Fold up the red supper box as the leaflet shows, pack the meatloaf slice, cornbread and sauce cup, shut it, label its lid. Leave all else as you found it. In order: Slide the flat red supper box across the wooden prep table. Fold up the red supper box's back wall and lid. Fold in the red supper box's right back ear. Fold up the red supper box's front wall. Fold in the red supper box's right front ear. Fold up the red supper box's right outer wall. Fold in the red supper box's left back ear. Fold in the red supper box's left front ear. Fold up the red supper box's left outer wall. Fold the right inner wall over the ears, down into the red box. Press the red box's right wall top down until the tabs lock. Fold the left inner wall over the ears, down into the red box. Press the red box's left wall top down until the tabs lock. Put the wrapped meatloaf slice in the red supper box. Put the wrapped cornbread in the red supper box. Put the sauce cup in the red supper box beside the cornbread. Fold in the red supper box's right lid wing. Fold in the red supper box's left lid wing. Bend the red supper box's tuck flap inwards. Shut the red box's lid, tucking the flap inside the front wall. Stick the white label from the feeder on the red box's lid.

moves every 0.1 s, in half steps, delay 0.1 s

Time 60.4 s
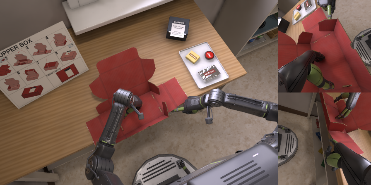C568 R573777335521598495404521521000t529583580i528642597m506540564r490538559l487528593e655707308 L494768334471593476431463438089t515505624i521401626m504401626r487401621l472401605e465724263

R522476534501498507500i490506493
R524472542499492511500i495503497
R527462557500484513500i502498503 Lm502499501
R513452557502480514500i510494507
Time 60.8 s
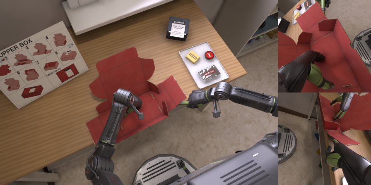C568 R578771344515599497402515515000t529583580i519647592m506540564r490538559l487528593e658700310 L494768334471593476431463438089t515505624i521401626m504401625r487401621l472401605e465724263

R493444548502478514500i511500500
R471442535500476513500i511503495
R455444525499474513500i510503495
R440454516499476511500i505504495
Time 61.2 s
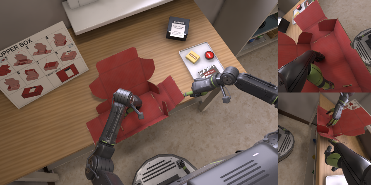C568 R575759354505600500400505498000t529583580i531641599m506540564r490538559l487528593e655700314 L494768334471593476431462438089t515505624i521401626m504401625r487401621l472401605e465724263

R428464508498480508500i498505495
R430476498498484504500i490505494
R434486489500490500500i490505494e459514527 Lm502499500
R438494482500494500500i490504494 Li500499499
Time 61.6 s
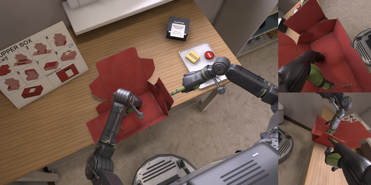C568 R559752354500600500402500483000t529583580i527645595m506540564r490538559l487528593e644705321 L494768334471593476431463438089t515505624i521401626m504401625r487401621l472401605e465724263

R440494481500494500500i491502496
R458496487i494501498
R483498494500498500500i501497503
R515504505502500501500i510494508 Lm501499501
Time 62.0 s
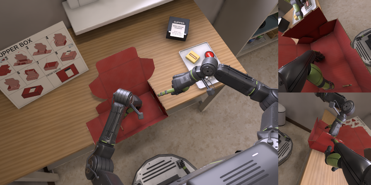C568 R551751352500600500402500480000t529583580i519647592m506540564r490538559l487528593e638707324 L494768334471593476431463438089t515505624i521401625m505401625r487401621l472401605e465724263

R546508515500504500500i510492510
R564512519500506500500i510494507 Li500500501
R566512520500506500500i509496504 Lm500499501
R565516517500508500500i506502498 Li500500501
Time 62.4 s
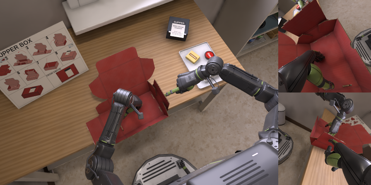C568 R561752355500600500402500483000t529583580i530638602m506540564r490538559l487528593e646704320 L494768334471593476431462438089t515505624i521401625m505402625r487401621l472401605e465724263

R564522514500510500500i501507492
R563526512500510500500i494507493
R561528511500508500500i493505495
R541520506501506498500i495504495 Li501500500
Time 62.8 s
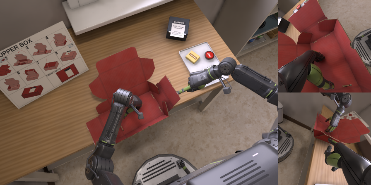C568 R575757358499600500401499490000t529583580i530643597m506540564r490538559l487528593e655700314 L494768333472593476431463438089t515505624i520401626m504401625r487401621l472401605e465724263

R517508501i498501498
Ri499499501
Ri500498502 Li501501500
hold
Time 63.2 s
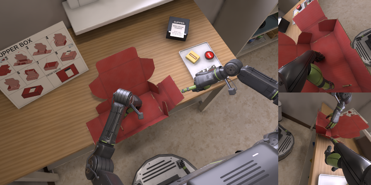C568 R579759359500600500400500492000t529583580i527645595m506540564r490538559l487528593e656699314 L494768333472593476431463438089t515505624i521401626m504401625r487401621l472401605e465724263

Ri500499501
R496500498 Li501501500
hold
R496500498
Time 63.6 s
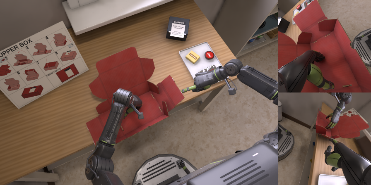C568 R579759359500600500400500491000t529583580i527643597m506540564r490538559l487528593e656699314 L494768334472593476431463438088t515505624i521401625m504402625r487401621l472401605e465724263

hold
Li502501500m500498500
hold
R506500505499500506500 L492520485
R534498527498498519500 L493500486
R551496537497498525500 L493478486i502502501
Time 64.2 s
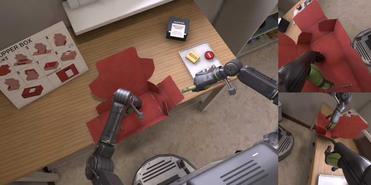C568 R580759360496600500400496491000t529583580i527643597m506540564r490538559l487528593e657699312 L494768333471592475431462438090t515505624i521400625m504400625r487401621l472401605e465724263

R535498525499498517500 L497454492496498505500i500501501m500500501
L499436493500496500500i499500500m500501500
L499420484504490495500
L492414474508486493500m500502500
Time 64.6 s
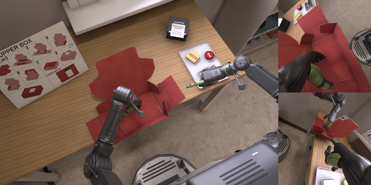C568 R586759365486599498401486490000t529583580i527643597m506540564r490538559l487528593e657699312 L493757331471592473433460437089t515505624i522402625m504400625r487401621l472401605e462722263

L475432464505486494500i499499500m500501500
L451456458502488496500
L431478450498492499500
L419492447497494501500
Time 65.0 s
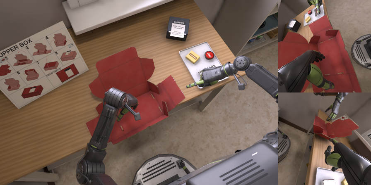C568 R586759365486599498401486490000t529583580i527643597m506540564r490538559l487528593e657699312 L484744322477594474438465429089t515505624i521401625m504401625r487401621l472401605e454721256

L415498445497496501500e437476436
L415496445497496501500e434466434
L413496444497494501500
L426498450497496501500
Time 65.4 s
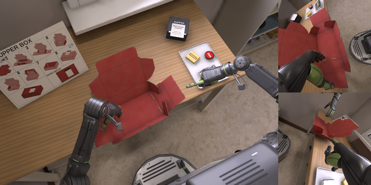C568 R586759365486599498401486490000t529583580i527643597m506540564r490538559l487528593e657699312 L467743312477593472441464428089t515505624i521401625m504401625r487401621l472401605e441715241

L460498472499498502500
hold
hold
hold
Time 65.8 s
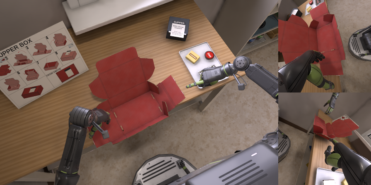C568 R586759365486599498401486490000t529583580i527643597m506540564r490538559l487528593e657699312 L460743307477593471442463427089t515505624i521401625m504401625r487401621l472401605e439714237

hold
hold
R502498496
hold
hold
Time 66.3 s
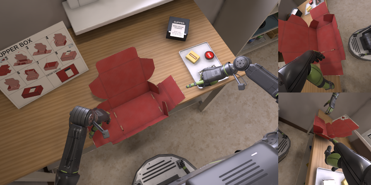C568 R586758364487599499401486490000t529583580i527643597m506540564r490538559l487528593e658699311 L460743307477593471442463427089t515505624i521401625m504401625r487401621l472401605e439714237

Rt500496508i499494507m500498506r500498506l497503504
Rt494458538i495454527m499512544r499508543l485531518
Rt489422545i494459527m498561560r497554562l484567513
Rt487415532i496476516m498563550r498571552l491570503
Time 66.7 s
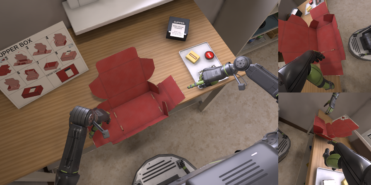C568 R586758364487599498401486490014t525551615i523610621m505550607r489544601l471557610e658699311 L460743307477593471442463427089t515505624i521401625m504401625r487401621l472401605e439714237

Rt491444510i498495504l500541495
Rt496471497i499497502m501518501r499522501l503514494
Rt498488497i500499501m500509500r500508498l501506497
hold
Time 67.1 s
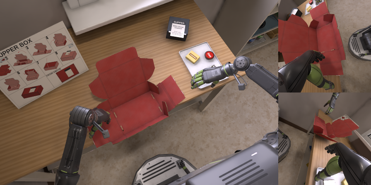C568 R586758364486599499401486490096t515490624i521604625m504604626r488604622l472603603e658699311 L460743307477593471442463427089t515505624i521401625m504401625r487401621l472401605e439714237

Rm500504499r500504499
Lt506497500i500501501m500503500r500502500l500502501
Rt500499500 Lt517482500i501486495m500514500r500515501l499507503
Lt515469501i502486495m499512501r499515501l497513505
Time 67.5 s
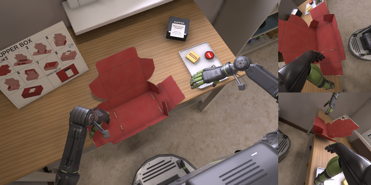C568 R586758364486599499401486490096t515488623i521606624m504606625r488607621l472605602e658699311 L460743307477593471442463427083t521500624i521399625m504406625r487405622l472403606e439714237

Lt508471500i503488496m499513500r497515500l497513505
Lt502467495i503487494m500514498r498515499l498514503
Lt501466488i502489494m501514497r500514498l499514502
Lt501467485m501514496r501514497l500514502
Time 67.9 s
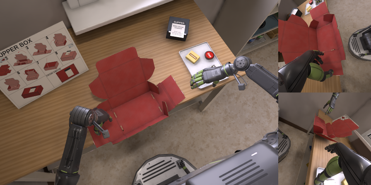C568 R586758364487599499401486490096t515488623i521606624m504606625r488607621l472605602e658699311 L460743307477593471442463427036t531454618i524379616m504426623r485428621l468424612e439714237

Lt501471481i501492494m501513495r502513496l502513500
Lt500475479i501490493m500513495r502513496l503512500
Lt500479479i501490492m500512494r502512495l504512499
Lt500485484i501490492m500512494r501512494l505512498
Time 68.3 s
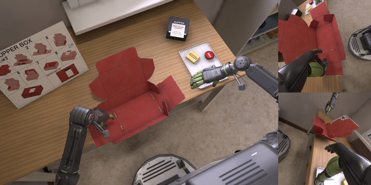C568 R586758364487599499401486490096t515488623i521606624m504606625r488607621l472605602e658699311 L460743307477593471442463427006t531425597i525369609m504440618r487442616l471437612e439714237

Li501492493m501511493r501512493l505512497
Li501491491m501511492r501511493l505511496
Rt500504501i500497501m500497500r500497500l500498501 Lt503499498m500510492r502510492l504511496
R484472488501500494500t500514501i500485501m500487500r500488500l501491505 L489506499i501496495m499509492r502510492l504511495
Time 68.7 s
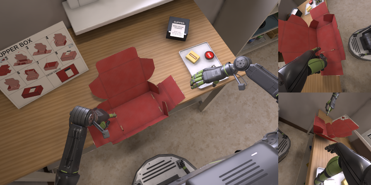C568 R586758364487599498401487490096t515489623i521604625m504605625r488605622l472603603e658699311 L460743307476593471442463427000t533417587i527358599m505456607r489458606l475453608e439714237

R459434474501500483500r500488500 L474514499497504501500t504500498i500498497m498509491r502509491l506510495
R436426466504500478500t500511501i500492500m500494500r500493500l500495503 L465518499496504503500t504500498m500508490r501508491l507510494
R422442464504500478500t501508502i500499500r500496500l500496502 L464518501496504503500t504500499m501507490r501508490l507508494
R409464464500498480500t500513500i500486500m500483500r500483500l500486503 L466518502497504501500t504500500m501507490r501507490l507506495
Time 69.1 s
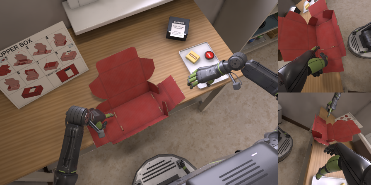C568 R574745358501600501401501490075t515504627i521592625m504595625r488595622l472596607e655696317 L453746307474592469441460430000t538416585i527357597m504465596r491467596l477465602e438713236

R400482464501496483500t500501498i500497500m500494500r500495500l500495502 L466518502499506502500t496501502m501506490r501506490l506502497
R394490462501496483500t500496498i500501500m500498500r500501500l500501500 L464518501498506504500t493500502m500505489r501505490l505501497
R392492461501498483500t500493499 L465518499498504504500t492500501m500503491r500505490
R392498461503498484500 L467516500498504504500m500501493r500503491l503500498
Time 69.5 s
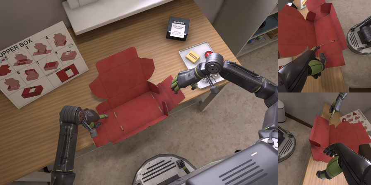C568 R549742349516599502402517487071t515504624i521590626m504590625r488591622l472592608e636704328 L444751308471591469439458433000t532417587i527357597m505471582r492475582l482468597e437712236

R395506460503498484500e392518538 L467516500499504502500t498500500m500500494r500501493l503500498
R396512458502500486500e388512532 L467516500499504502500m500499495r500500495l503500497
R396514458502500486500 L467518500496504503500m500498496r500499496
R398516459502500486500 L467518500496506503500m500498496r500499496l503500497
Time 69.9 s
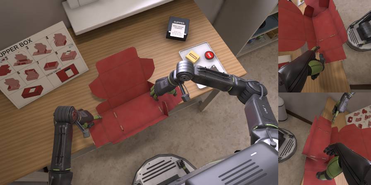C568 R529744342527596503405527487072t515503625i521590626m504590625r488591622l472592608e611707335 L438754308469590468438456435000t531417587i527357597m505470577r492475575l483468595e437711237

R400518460502500486500 L467518500498506504500m500498496r500498496l504501497
R428546471502494486500 L466516502498504504500m500498496r500498496l504501496
R465582486504488486500 L467516505499504502500m500498496r500498497
R490592498503488488500 L478514514499502502500m500497497r499498497l503500497
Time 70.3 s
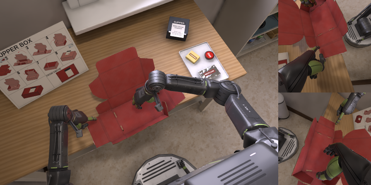C568 R513755336538592507409539484072t515503625i521590626m504590625r488592622l472592608e591709333 L430758309467589468436454438000t531417587i527357597m505468572r492472570l484470592e437710239

R496578498502490492500 L487512527498500504500m500497497r499498497l503500496
R498556499 L490510535498498504500m500497497r499498497
R503542499 L490510535498496504500m500497497r500497497l503501496
R503534499 L490508535498496504500m500497497r500497497l503501496
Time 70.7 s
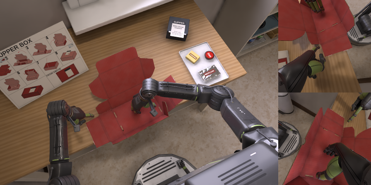C568 R513768336542590509412543480072t515503625i521590626m504590625r488592622l472592608e588713330 L427761316466587466438451438000t531417587i527357597m505464568r491470565l484470589e439710247

R503530499 L491508533m500497497r500497497l503501496
R505526498i500502500 L493506523499498502500m500497497r499497497l503501496
Ri500506500m500503500 L498504510r499497497l503501496
Ri500509500 Lr499497498l502500496
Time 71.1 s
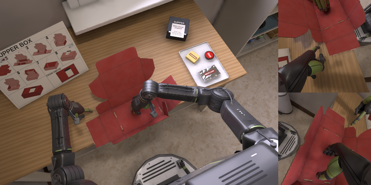C568 R511770336539592509410540480068t515503625i521584626m504587625r488592622l472592608e588715329 L425762321465587464440450438000t531417587i527357597m505460564r491465561l486471585e441708253

Ri500511500m500506501 Lr500497498l502500496
Ri499512499m500506501 Lr500498499l502500496
Ri499513499m500507501 Ll502500496
Ri499514499 L502500501l501500496
Ri499515499m500508501 Ll501500496
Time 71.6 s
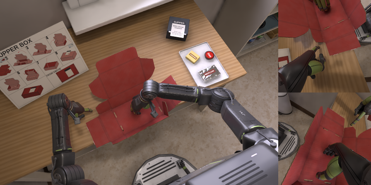C568 R512770336538592508410539480069t515503625i521585626m504588625r488592622l472592608e588715329 L425762321465587464440450438000t531417587i527357597m505460564r490462558l485471580e441708253

Ri499516498 Ll501500496
Ri499517498m500508501 Ll501501495
R509522500i499518498m500509501
Ri499519498 Ll501500495
R509522500502500492500i499520497m500509501 L507506510500502500500l501500496
Ri499520497m500509501 L525526532502504496500l501500496
